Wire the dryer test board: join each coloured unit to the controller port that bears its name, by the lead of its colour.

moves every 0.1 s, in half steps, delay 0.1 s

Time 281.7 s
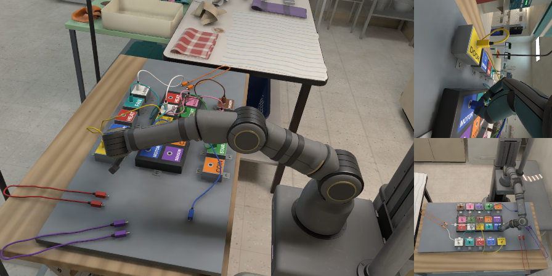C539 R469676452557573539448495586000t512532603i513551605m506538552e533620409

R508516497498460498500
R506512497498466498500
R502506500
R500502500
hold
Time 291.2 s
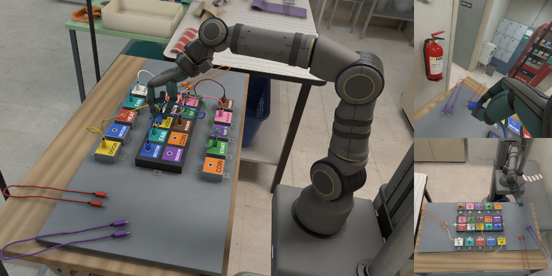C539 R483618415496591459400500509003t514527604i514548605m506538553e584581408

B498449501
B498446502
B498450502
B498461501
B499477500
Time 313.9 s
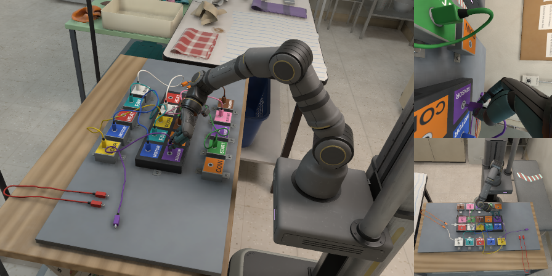C539 R488673451436573477524490403002t513527604i514547605m506538553e560595447

R500510502
hold
Rt504524489
hold
hold
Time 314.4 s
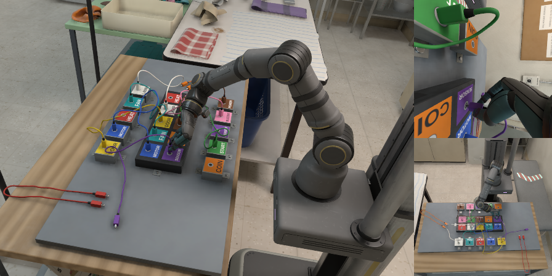C539 R488674451436573477524490403002t512528604i514547605m506538553e559596447

R498508502t505527487i506473484
R499512504t505528487i506472484
R497516507500496498500t506528487
R497516509500492498500i506472483
R497516509500484498500
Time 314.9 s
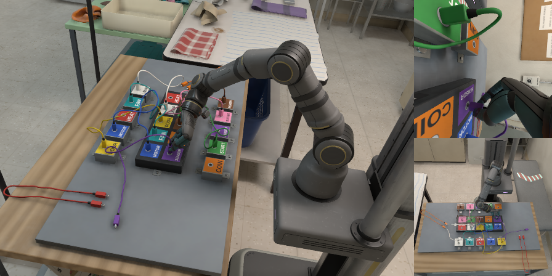C539 R488675451436573476524490404002t512528603i514547605m506538553e559596448

R497516507500476500500
R495518507502468500500
R493516507502464500500
R495514507502462500500
R495514507500462498500
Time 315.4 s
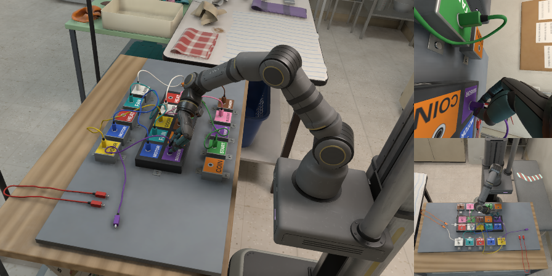C539 R488676452441573466540490409001t512529603i513548605m506538553e554601450

R497508505500472498500
R498502500
Rt506524488
R500502498
Ri507469482
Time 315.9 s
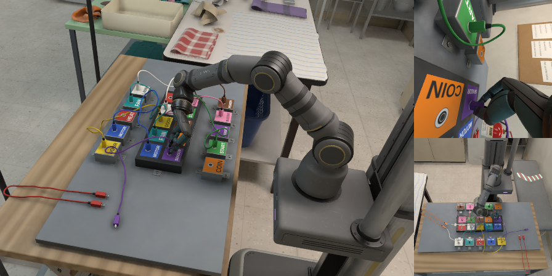C539 R488676452448573456555489417001t513530603i513549606m506538553e551606452

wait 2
R500500500t502513495i503483493
R500498500t500501500i500501500
Rt500499500
R500496500t500499500i500501500
R503490504t500498500i500501500
R507482507t500498500i500502500
R519464517t500493500i500508499m500499504
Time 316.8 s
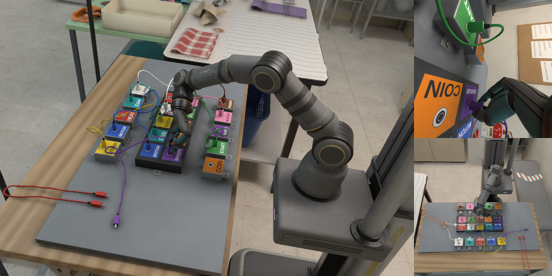C539 R488676452448573456555489417005t513527603i513551606m506538553e551605452

R528448523t500494501i500506500m500499503
R533438529t500496501i500504500m500499506
R533438527m499499506
R524456520m499500505
R512476512m500500502
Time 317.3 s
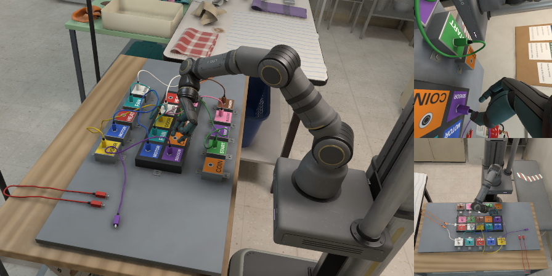C539 R493666456448573456555489417014t513521604i513558606m506536559e555601452

Rm500500502
hold
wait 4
R498500498
hold
hold
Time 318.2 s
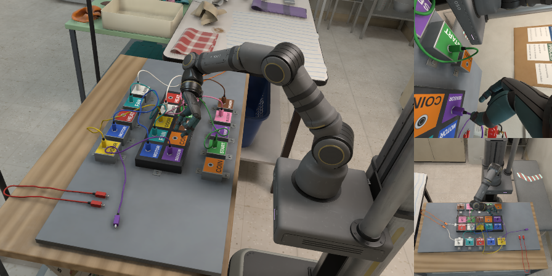C539 R494663457448573456555489417014t513521604i513558606m505536562e557599452

R497472494502504498500t500495500i500505500
R494448489505512493500t500494500i500506500
R483434471511528482500
R473442452517544471500
R463456438520556462500
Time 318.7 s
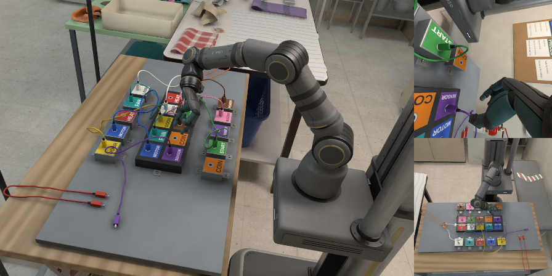C539 R493658456449576461550490414021t513516604i513563606m505536562e559596449

R460470434519562458500
R458482434514564455500
R456492435510564454500
R454496437506564452500
R454496437502564451500
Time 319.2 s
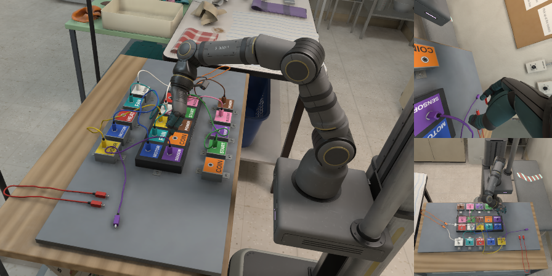C539 R486652444464593490508493401023t513515604i513564606m505536562e564590439

R454498437497564450500
R455498439493564450500
R455500441489566451500
R455500441486564454500
R455500441480564455500
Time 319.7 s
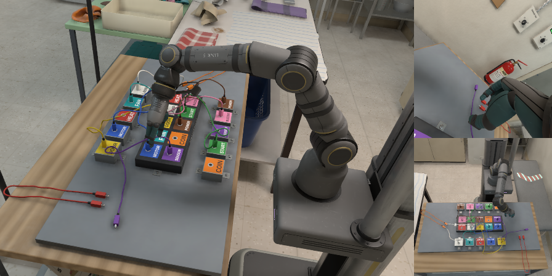C539 R478652431496600498463497407023t513515604i513564606m505536562e559593433

R455502443476564455500
R456506445472564458500
R458512446469564461500
R460520446463564464500
R460528448460564468500e484516499
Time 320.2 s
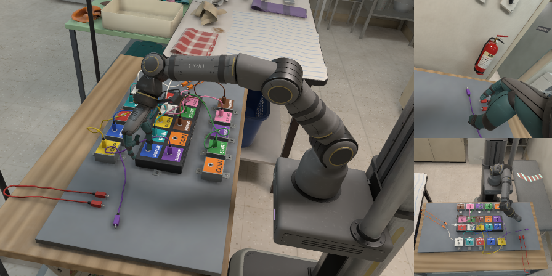C539 R469653419522595479426502433023t513515604i513564606m505536562e552600430

R460540448458564471500
R463550450455562475500
R465562451454562480500
R469574453453562484500
R475584462457556489500
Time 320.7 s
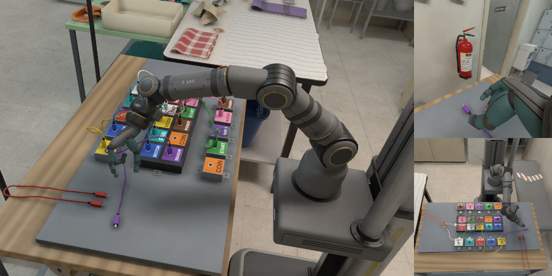C539 R462660407522579442405505469023t513515604i513564606m505536562e549603429

R481588471464546492500
R489578484477530496500
R494564491487518498500
R500540498
hold
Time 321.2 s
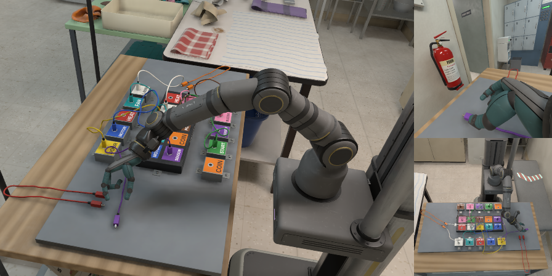C539 R457676400506562422400507497023t513515604i513564606m505536562e547606429

hold
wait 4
R500496502
hold
hold
hold
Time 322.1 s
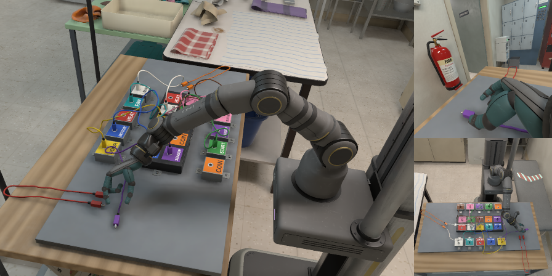C539 R457678400505562421400507499023t513515604i513564606m505536562e546607429

R501518484499498506500t500503500i500496500
R501534469498496511500t500505500i500494500
R501548461498496513500t500505500i500494500
R501546469t500505500i500494499
R502534479t500504500i500494500
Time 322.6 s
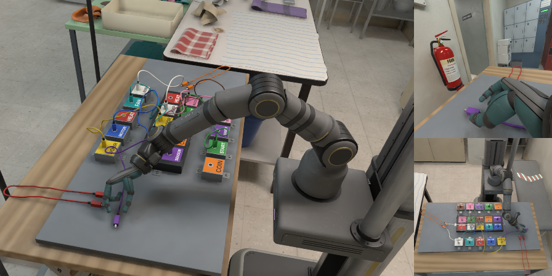C539 R457683396504561421400502497015t513519604i513558606m505536562e545609428

R502522489500500502500t500504500i500495500
R501512496t500504500i500495500
Rt500504500i500494500
Rt499504500i500494500
Rt500504500i501494500
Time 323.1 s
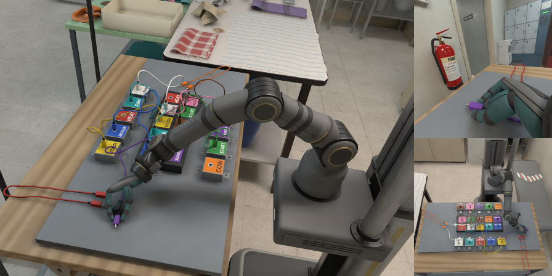C539 R458687394503561421400500497006t513525605i513550606m505536562e543612428

Ri500499500
Rt500508498i501491497m500500499
Rt501515495i503484493m500500497
Rt500512496i502487495
R500482502m500500497
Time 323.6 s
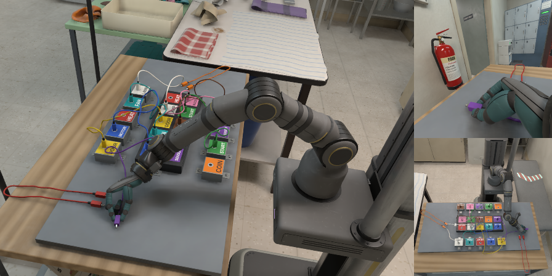C539 R458687394503561421400500497002t513527605i515547606m505536560e543612428

R503454504m500500497
R508414511502498502500t501512496
R516376520506492501500m500500497
R522350531510488500500
R530340542516482501500m500500497
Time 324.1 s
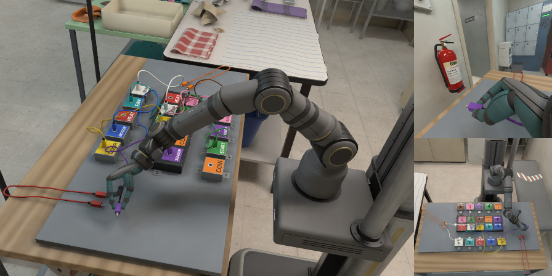C539 R459674395504563422400500495003t513526604i513547605m505536556e547606428

R535338549521478502500t502515495i502486494
R540340554525474504500t503518494i503484493
R545344559529470505500t503520492i504481491m500501499
R550348566532468507500t503523491i504479490m500501499
R556356576536462510500t503525490i505477488m500501499
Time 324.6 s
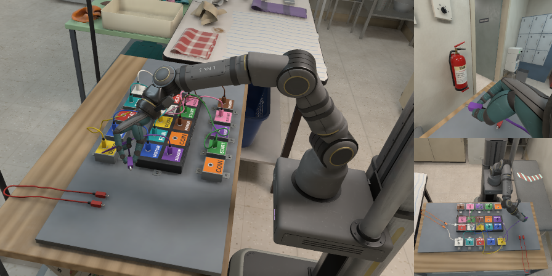C539 R467642406514575435402499478002t513527604i514547605m505537554e559593429

R563364584541456513500t503526489i505475487
R571386591546450516500
R578416598549446522500
R583446601550444528500
R585472603548442532500
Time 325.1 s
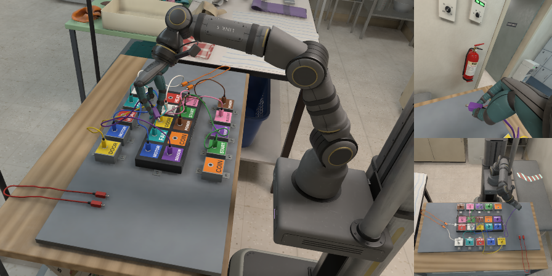C539 R480619424520592465414499449002t513527604i514547605m505538553e565589433

R585488605545442535500
R585496603541442537500
R585500603540442542500
R587502605536442544500
R587502605533442547500
